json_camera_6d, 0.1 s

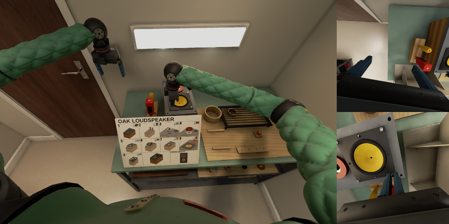R 23 -48 751, 0 63 78, 9 78 -62, 7. L -301 -207 713, 0 63 78, 99 10 -8, 110. Base. Camera 781, 0 -63 -78
{"right": {"position": [0.023, -0.048, 0.751], "rotation": [0.996, -0.068, 0.054, 0.087, 0.777, -0.623], "gripper": 0.007}, "left": {"position": [-0.301, -0.207, 0.713], "rotation": [0.130, -0.770, 0.625, 0.991, 0.102, -0.081], "gripper": 0.110}, "base": [0.000, 0.000, 0.000]}

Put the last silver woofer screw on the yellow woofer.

{"right": {"position": [0.012, -0.043, 0.759], "rotation": [0.996, -0.065, 0.056, 0.086, 0.779, -0.621], "gripper": 0.000}, "left": {"position": [-0.300, -0.207, 0.713], "rotation": [0.130, -0.771, 0.624, 0.991, 0.103, -0.080], "gripper": 0.110}, "base": [0.000, 0.000, 0.000]}
